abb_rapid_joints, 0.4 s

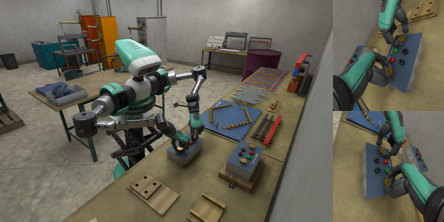R joints 114 62 -101 112 100 -51 -9, 510 -138 82, -1 -1 -100, 55 84 -1, 19, tips 14 31 123, 24 66 125, 6 65 125, -10 40 60, -21 40 54. L joints 119 38 -105 112 78 -50 39, 509 -2 84, 0 0 -100, -73 68 0, 19, tips 17 -32 123, 24 -66 125, 7 -67 124, -9 -40 61, -21 -39 55. Torso joints 173. Base. Camera 936 -762 721, -56 68 -48, 78 63 -1
T_ROB_R: MoveAbsJ [113.9,61.7,-100.7,112.3,100.2,-51.4,-8.9], vmax, fine, tool0;
T_ROB_R: g_MoveTo 19.5;
T_ROB_R: Set_thumb [14.1,31.1,123.3];
T_ROB_R: Set_index [24.4,65.7,125.4];
T_ROB_R: Set_middle [5.6,65.3,124.6];
T_ROB_R: Set_ring [-9.6,40.0,59.7];
T_ROB_R: Set_little [-20.8,39.9,54.3];
T_ROB_L: MoveAbsJ [118.7,37.9,-104.9,112.0,77.7,-49.9,38.5], vmax, fine, tool0;
T_ROB_L: g_MoveTo 19.4;
T_ROB_L: Set_thumb [16.7,-32.3,123.4];
T_ROB_L: Set_index [24.0,-66.0,124.8];
T_ROB_L: Set_middle [6.7,-67.3,124.5];
T_ROB_L: Set_ring [-9.4,-39.7,60.9];
T_ROB_L: Set_little [-20.7,-39.3,54.6];
Set_torso [173.3];
Set_base [0.0,0.0,0.0];

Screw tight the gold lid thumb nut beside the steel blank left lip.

T_ROB_R: MoveAbsJ [113.0,59.6,-99.3,123.5,64.9,-63.9,55.9], vmax, fine, tool0;
T_ROB_R: g_MoveTo 4.7;
T_ROB_R: Set_thumb [17.1,41.4,120.3];
T_ROB_R: Set_index [22.4,55.7,122.4];
T_ROB_R: Set_middle [5.5,60.8,123.2];
T_ROB_R: Set_ring [-9.5,41.0,56.7];
T_ROB_R: Set_little [-20.8,39.9,52.3];
T_ROB_L: MoveAbsJ [103.1,36.8,-88.9,96.2,107.6,-57.9,-29.4], vmax, fine, tool0;
T_ROB_L: g_MoveTo 4.7;
T_ROB_L: Set_thumb [15.9,-40.4,121.0];
T_ROB_L: Set_index [23.1,-59.2,122.9];
T_ROB_L: Set_middle [6.4,-61.0,122.5];
T_ROB_L: Set_ring [-9.4,-39.7,58.8];
T_ROB_L: Set_little [-20.6,-39.0,53.2];
Set_torso [174.7];
